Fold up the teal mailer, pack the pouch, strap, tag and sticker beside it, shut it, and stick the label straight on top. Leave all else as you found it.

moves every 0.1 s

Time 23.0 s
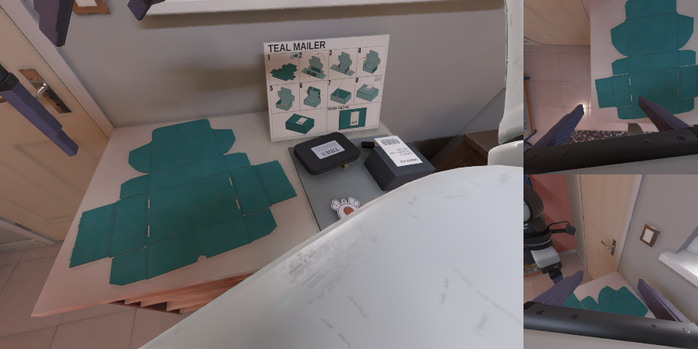C551 R439524345427557538547503588128e563492323 L401560305500600500594500535128e388508232 E469552

R552550527477523484500e507516509
R554547517478522483500e506514507
R553544509480520483500e505513506
R552539502481517484500e505513506
R550532496482515484500e506513505
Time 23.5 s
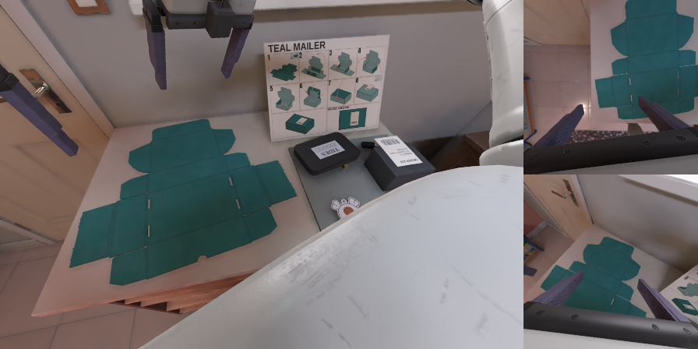C551 R469548351463588529579514560128e567500327 L401560305500600500594500535128e388508232 E469552

R547527493484513485500e504511504
R543522491485511486500e504510504
R539517490487509487500e504509503
R534513489489508488500e503508502
R529509489490507490500e502507502
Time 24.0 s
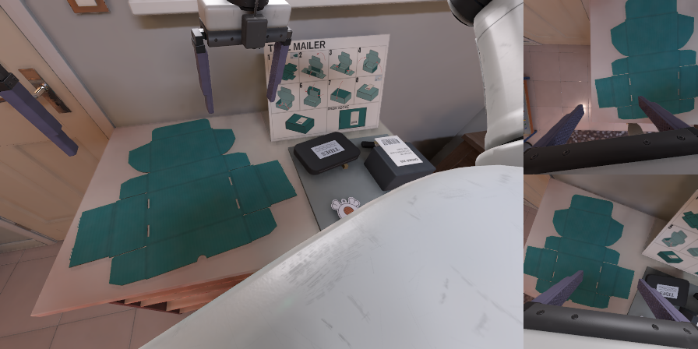C551 R490558345490599510591506540128e570506329 L401560305500600500594500535128e388508232 E469552

R524506491492505492500e502506502
R520505493494504493500
R515504494495503494500
R509502496497501496500
R504501498498500499500
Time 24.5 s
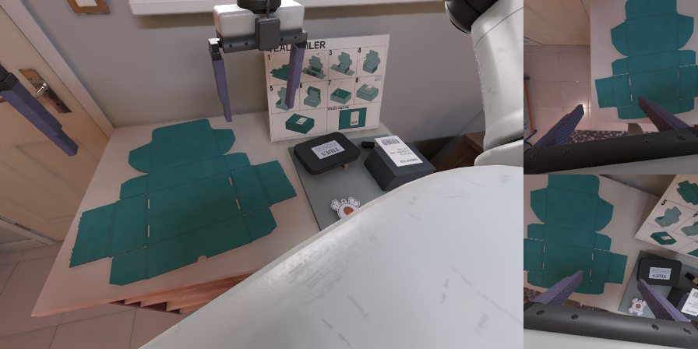C551 R499560342500600500594500535128e572508330 L401560305500600500594500535128e388508232 E469552

hold
R500500500500500500500
hold
hold
R498509505500500500460 L498509505499500500460
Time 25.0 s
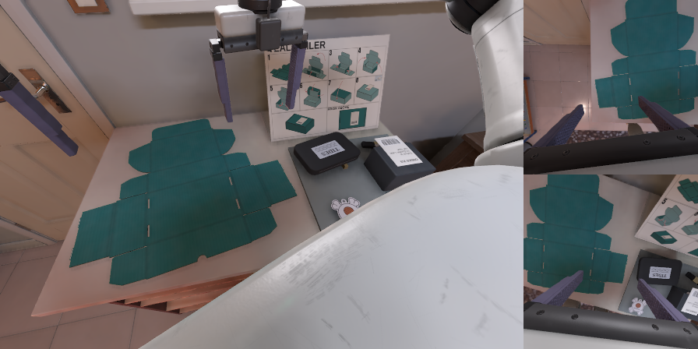C551 R499560342500600500594500535128e572508330 L400560305500600500594500535128e388508232 E469552

R497519511500500500460 L496520510499500500460
R495531517500500500460 L493531516500500500460
R493538521 L491538520
R492541522501500500460 L491542522e505518515
R493542523501500500460 L491542522500500500460e508517517
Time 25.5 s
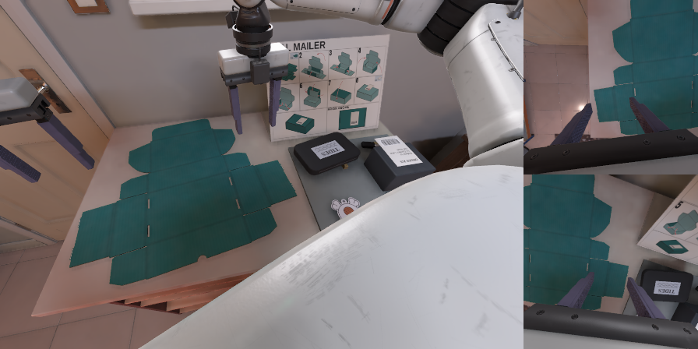C551 R496580352500600500594500535067e569516333 L396580315501600499594500535088e390517240 E469552

R493542523500500500460 L491542521500500500460
R494540522500500500460 L492541521501500501460
R494532518501500501463 L493533517501500501460
R496522512 L495522512501500500460
R498511506 L497511506501500500460
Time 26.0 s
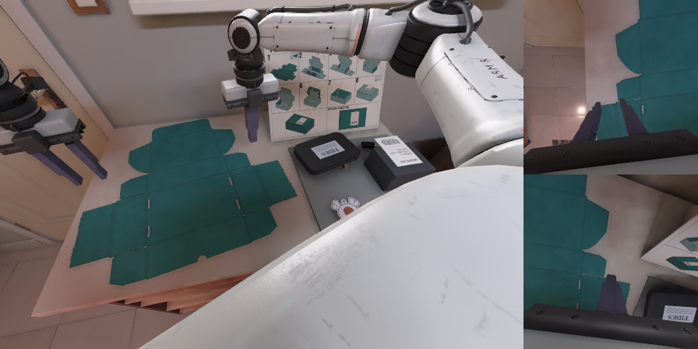C551 R493597362500600500594500535000e563525335 L393598324501600499594499535034e395527249 E469552

L499503502500500500460
L500500500500500501477
hold
hold
hold
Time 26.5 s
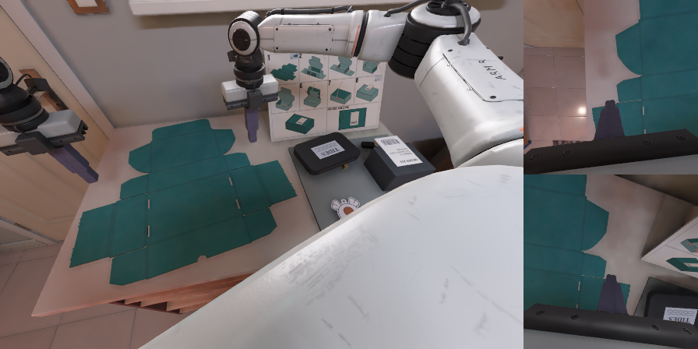C551 R493597362500600500594500535000e563525335 L393598324500600500594500535000e396527250 E469552

R500507500 L500506501
R500515501 L500514501
R500523502e497506501 L500523502
R500528502500501500500 L500528503
R500531501 L500530504500501499500
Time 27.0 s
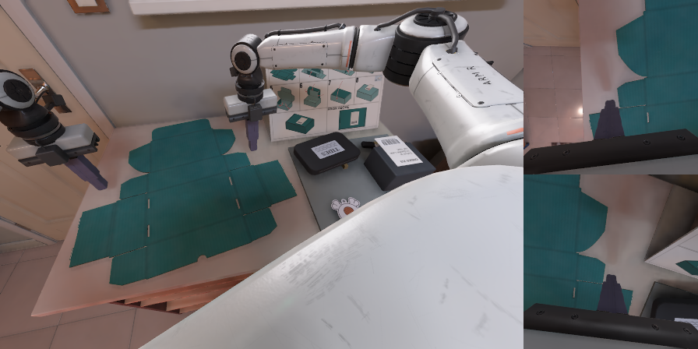C551 R493608363500600500594500534000e562528335 L393609325500600499594500535000e397532251 E469552

R500530502 L500529504e506513505
R500523501 L500523502
R500515500 L500515501
R500510500 L500510500
R500507500 L500506500
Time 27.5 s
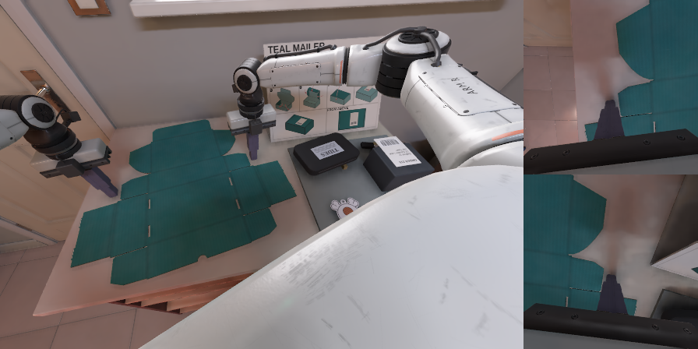C551 R493618364500600501594500534000e560534336 L392618327501600500594499534000e398538253 E469552

L500507500500500500500
hold
hold
R494505498 L506504502
R489502496 L512502504
R488502495 L513501504
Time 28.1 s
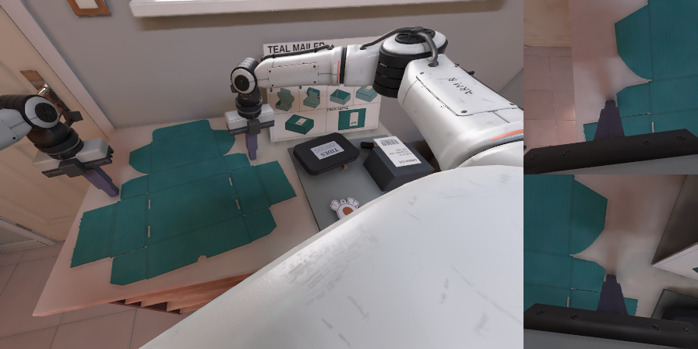C551 R491618363501600500594499534000e559533336 L394618327500600500594500535000e399538253 E469552

R494501498 L507500502
R496498498 L504497501
R496494498 L504494502
R495490499 L504490502
R495487499 L505487502
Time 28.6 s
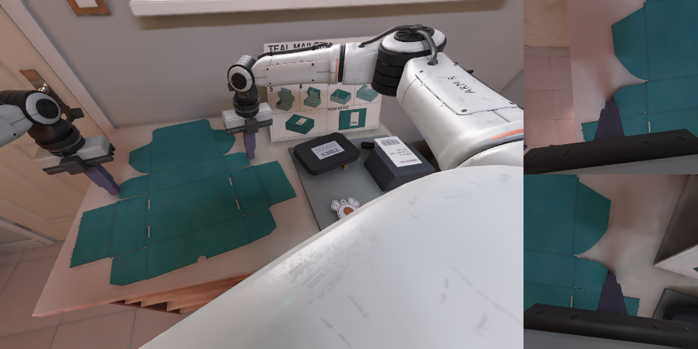C551 R490616362501600500594499534000e559533336 L395616327500600499594501534000e399537253 E469552

R494486498 L507487502
R494486497 L508487502
R491486496 L509486503
R492487497 L509487503
R499494499 L501494500
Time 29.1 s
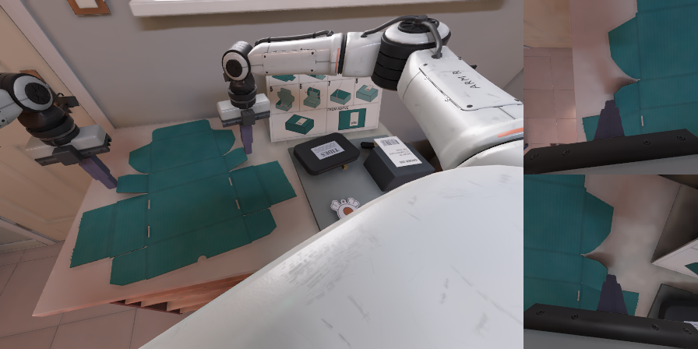C551 R488609361501600501594499534000e558530336 L397609328500600500594501534000e399534253 E469552

R508503503 L493503497
R512512505 L488512496
R511518504500500500500e506504500 L489518496e497506498
R506517502 L494518498
R499513500 L500513501
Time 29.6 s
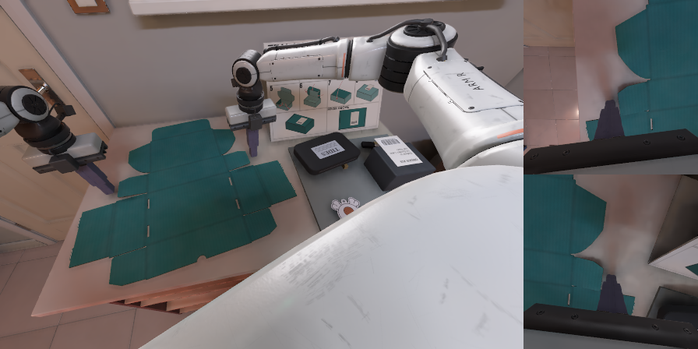C551 R493614363500600500594500534000e561531336 L393615326501600500594499534000e398536252 E469552

R494508497 L507508503
R490503496 L510503503
R491495497 L509495503
R493488497 L508487503
R489482496 L512482504
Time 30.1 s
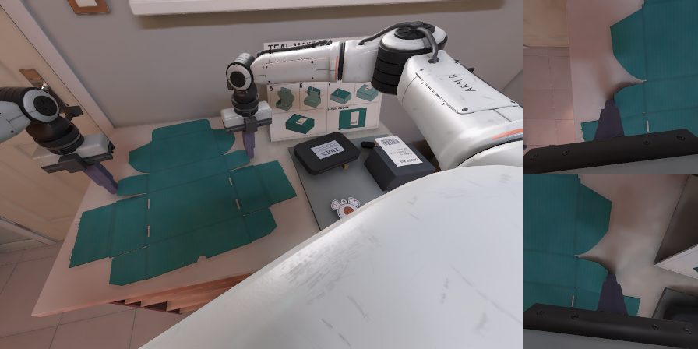C551 R490614362501600501594499534000e558532336 L396614327500600499594500534000e399536253 E469552

R485479495 L515480505
R481479493499500503500 L519481507501501497500
R478483492498500505500 L522484508502500495500
R474488491497500507500 L526487509503500493500
R471492490497500509500e495500500 L528492510503500491500
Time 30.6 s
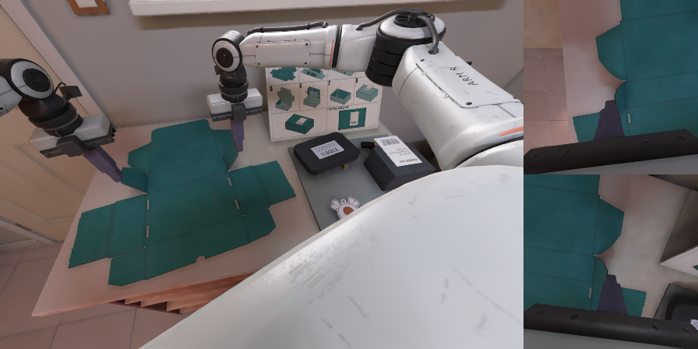C551 R481604359496600498594505534000e554529336 L405604331505600502594494534000e400532254 E469552

R473494491497500510500e498500500 L526494510503500491500
R474496490497500510500e499502500 L526497510503500491500
R476502491497500509500 L525502509504500491500
R477508492497500509500 L523507508504500491500
R479512493496500510500 L521512507503500490500e501511501
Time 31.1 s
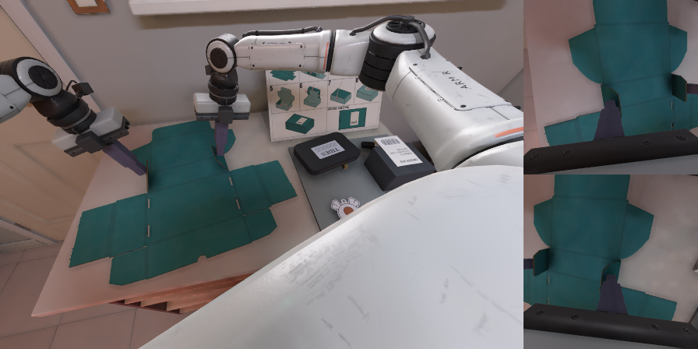C551 R467604353479597492592523533000e553531336 L419604336522597508591476533000e401535255 E469552

R482515494496500510500 L519515507503500490500e502512502
R486517495497500508500 L515517506503500492500
R489516496498500507500 L511516504503500493500
R493514498 L507514502
R496511499 L504511501
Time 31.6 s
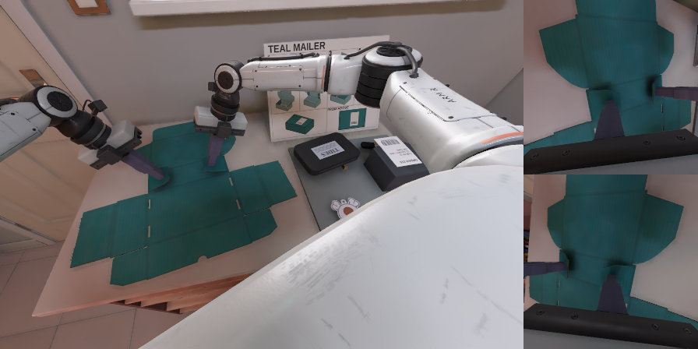C551 R459613351465593487587537532000e553539336 L426612338535593513587462532000e402542255 E469552

R498507499500500500500 L502506501500500500500
R502499500 L498500500
R513482504501500496500 L487482495499500504500
R526465508503500491500 L474465490497500509500
R534459508505500488500 L467460485495500512500
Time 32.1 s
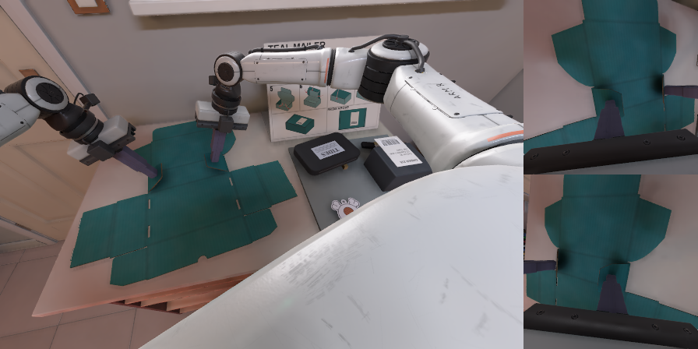C551 R465606352471595490589531533000e555535336 L421606336529595511589469532000e400538254 E469552

R540464507505500487500e511471499 L465464480495500513500e491469492
R546475503504500488500e519477497 L464474473496500512500e483474483
R550485497503500490500e529485496 L463485465496500509500e478484475
R552495491502500492500 L465496460497500507500e474491469
R552503488501500493500 L468503458497500506500
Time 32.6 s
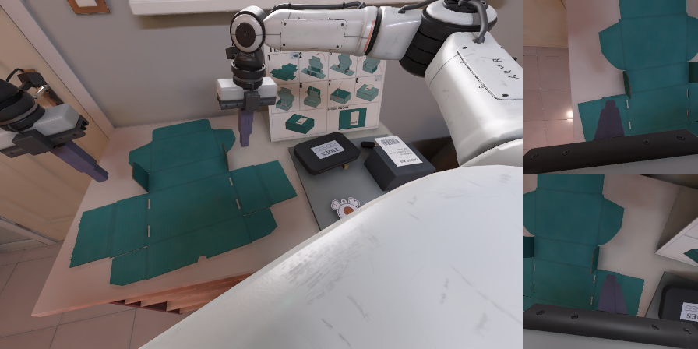C551 R490594353490599497594510534000e569524334 L401594320509599504594490534000e390526242 E469552

R553507486501500494500 L469507456497500505500
R551508486501500494500 L469508457498500505500
R547513488501500495500 L472513461498500504500
R540519490501500496500 L476519467498500503500e488504473
R530526492 L482526476e492506481
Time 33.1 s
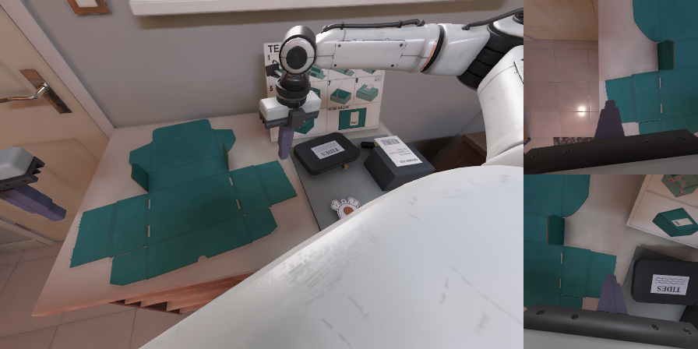C551 R517600346499600500594501534000e590527327 L385600298501600500594499534000e379527223 E469552

R520529495 L487528484
R514525497 L492525489
R509518499 L494518493
R505509499 L497509497
L499503498
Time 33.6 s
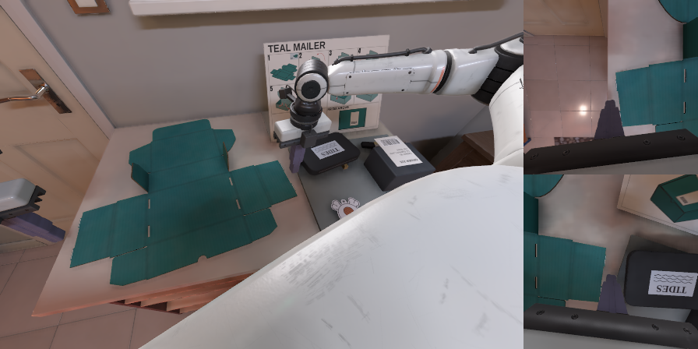C551 R524612344500600500594500534000e596531324 L381612292501600500594499534000e377532218 E469552

R500500500
L500500500
R499501500 L500501501
R499506499 L501506501
R500512499 L502512501
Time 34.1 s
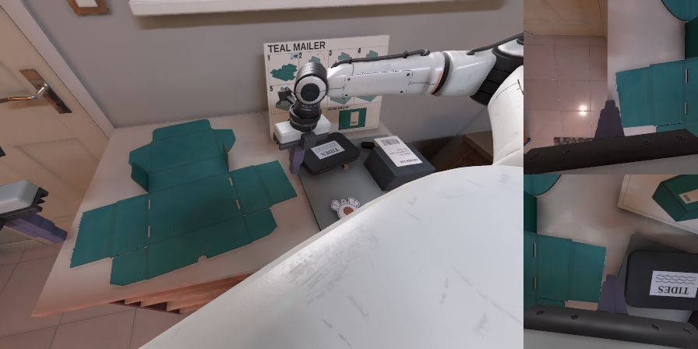C551 R524613344500600500594500534000e595532324 L381613292501600500594499534000e377532218 E469552

R500513499 L501513500
R498511499 L501511500
R494506498 L506506502
R490502497 L511503504
R492501498e492497504 L509501504
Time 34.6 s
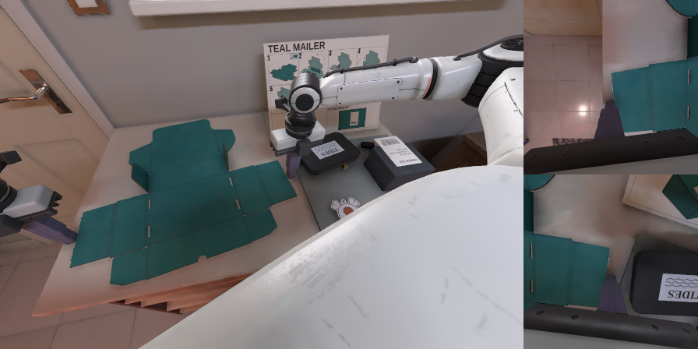C551 R522617343500600500594500534000e593533326 L384618293500600500594500534000e377534220 E469552

R495501498
R496496499 L502496501
R496491499 L502491501
R496487499 L503487501
R496486498 L505485501
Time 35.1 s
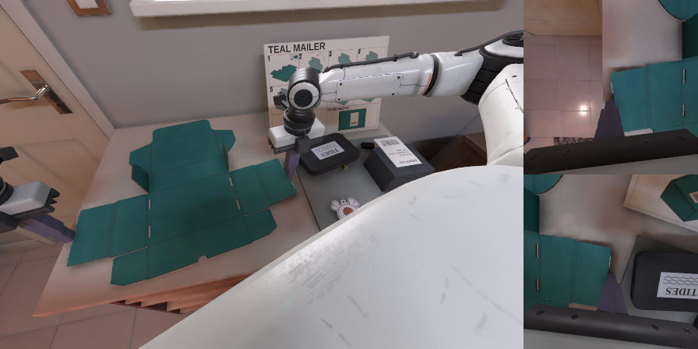C551 R521614343501600500594499534000e592532326 L384614293500600500594500534000e377533219 E469552

R494484498 L506484503
R492482498 L508483503
R491482497 L510483504
R492485497 L509485504
R500493500 L501493501
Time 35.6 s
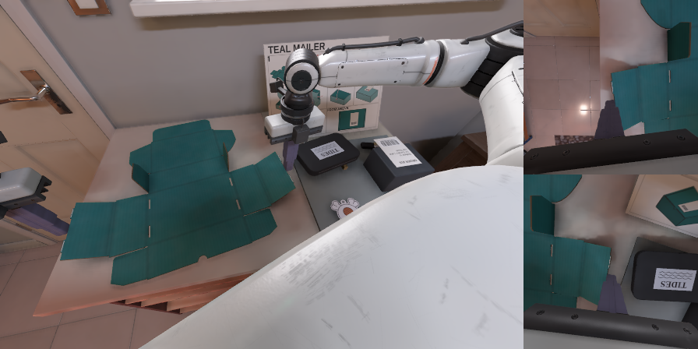C551 R519606342501600500594499534000e591530327 L386606294500600500594500534000e378530220 E469552

R508503503 L492503497
R514515505 L486515495
R515523505 L485522495e499505497
R509523503e504504497 L491523497e499506499
R502519501 L498519500
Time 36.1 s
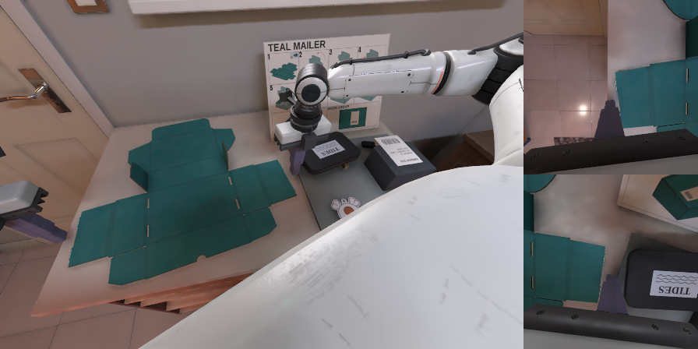C551 R524614344500600500594500534000e595532324 L381614292501600500594499534000e377532218 E469552

R494511499 L506512502
R489506496 L511506503
R490501496 L510501504
R494498497 L506498503
R493490498 L507489503
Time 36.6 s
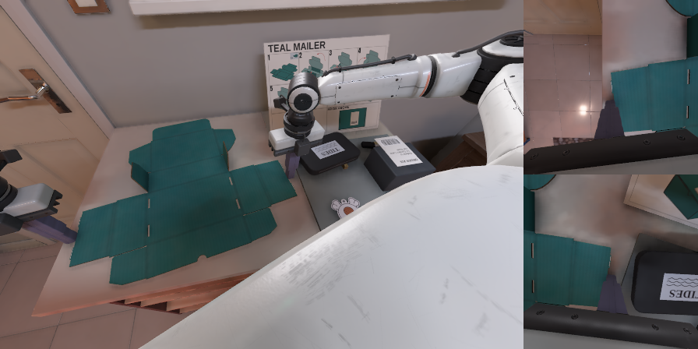C551 R522616343502600500594498534000e592532326 L384616293500600499594501535000e378533220 E469552

R490479497 L511479504
R483468494 L518469506
R476462491 L525463509e503484506
R467461488 L533462512e506480512
R463463487 L537463513
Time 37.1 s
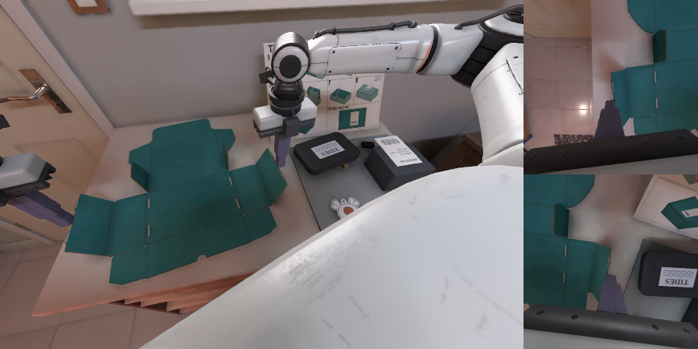C551 R511598339501600500594499534000e586526329 L394597297500600499594501534000e379525223 E469552

R462466487e468482510 L538466513
R462470486e466480508 L538470513
R464477487 L536477513
R467484488 L533484512
R474490491 L526490510
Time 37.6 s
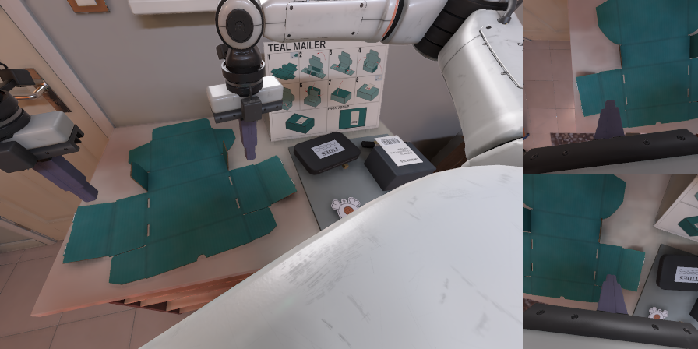C551 R491584332501600500594499534000e568517333 L414584304500600500594500534000e385518233 E469552

R485496495 L515496505
R511504504 L489504496
R536512512 L465512488
R546518516 L454518483e484509473
R546520516 L454521482e486509474
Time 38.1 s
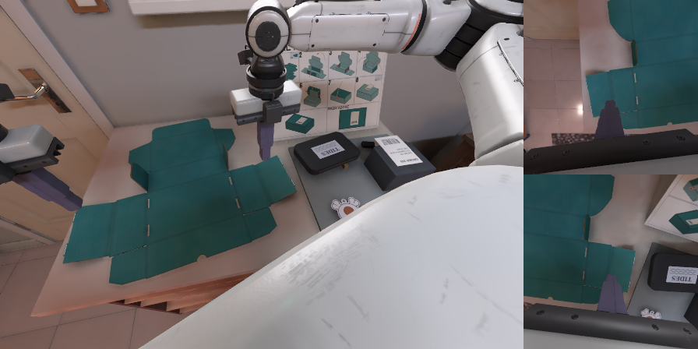C551 R504590337500600500594500534000e577521332 L401590299501600500594499534000e382521228 E469552

R546522513 L456522481e487512473
R545522506 L461522476e488512471
R537517486 L479517466e489507466
R528512466 L500512456
R521507455 L512508452
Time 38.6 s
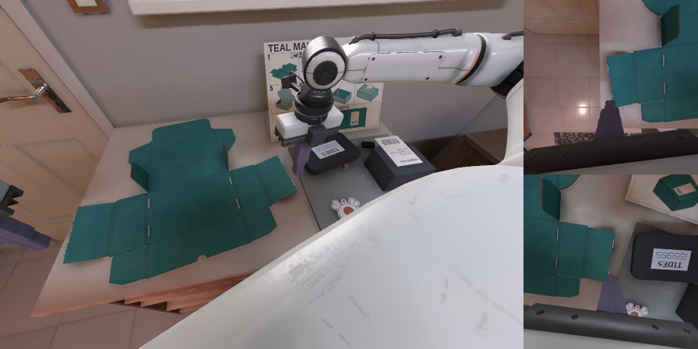C551 R525599329500600500594500534000e598528322 L390599281501600500594499534000e375526209 E469552

R514507452 L519507454
R500511460 L526511469
R485516471e480498514 L531516486
R474520481e468497522 L532520501
R470520487 L531520509e502502525
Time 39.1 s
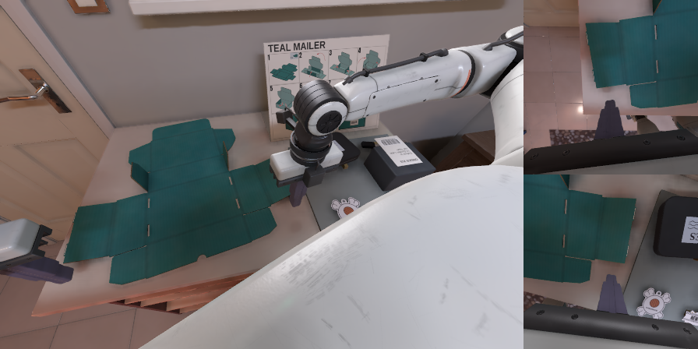C551 R519607312500600500594500534000e594529325 L405607271500600500594500534000e374529201 E469552

R475516491 L525516509
R483511493 L518510506
R491506496 L510506503
R497502499 L503502501
hold
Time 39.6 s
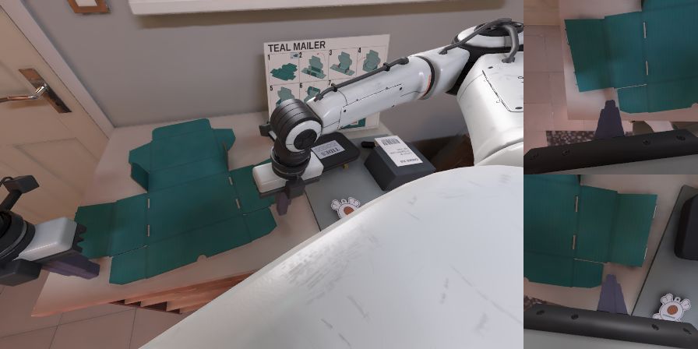C551 R513612310500600500594500534000e583530330 L412611273500600500594500534000e375530209 E469552

hold
R500488500 L500488500
R500475500 L500475500
R501462501 L499462500
R501455504 L496455502
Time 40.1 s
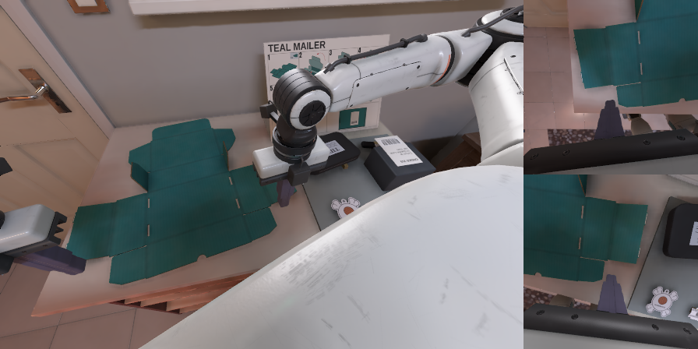C551 R513599310500600500594500534000e585526329 L411598273501600500594499534000e375527207 E469552

R506463518 L483463511
R512477535 L469477520e502489505
R515491545 L460491526
R516500549 L456501528
R517506549 L455507527
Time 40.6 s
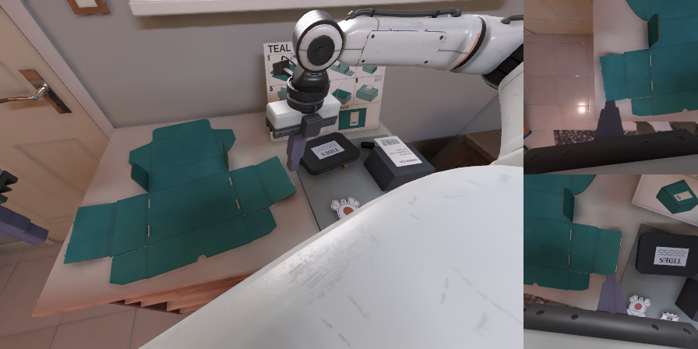C551 R520591331500600499594500534000e594525325 L392591285501600500594499534000e376523211 E469552

R516510547 L458510526
R512519534e503503498 L470520519
R506529518 L483530511e502508510
R502533507 L492535504e500511504
R501534502 L497533502e499514501
